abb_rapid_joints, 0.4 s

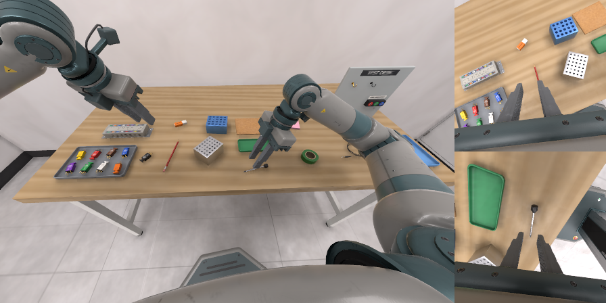R joints 60 47 -47 134 -87 100 -13, 438 -171 60, -1 31 -95, -100 -6 -1, 32. L joints 92 43 -64 128 -95 101 57, 551 168 205, 41 -12 -91, -41 -91 -6, 34. Torso joints 569. Camera 132 -14 491, 64 -12 -76, -18 -98 0
T_ROB_R: MoveAbsJ [60.0,47.3,-46.9,134.2,-87.2,100.0,-13.2], vmax, fine, tool0;
T_ROB_R: g_MoveTo 31.7;
T_ROB_L: MoveAbsJ [92.4,43.1,-63.9,127.7,-95.2,101.0,56.5], vmax, fine, tool0;
T_ROB_L: g_MoveTo 34.0;
Set_torso [569.5];

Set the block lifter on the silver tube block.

T_ROB_R: MoveAbsJ [60.2,45.8,-48.1,133.8,-87.4,100.5,-13.4], vmax, fine, tool0;
T_ROB_L: MoveAbsJ [95.5,41.3,-69.5,128.1,-96.5,100.5,65.4], vmax, fine, tool0;
Set_torso [570.5];
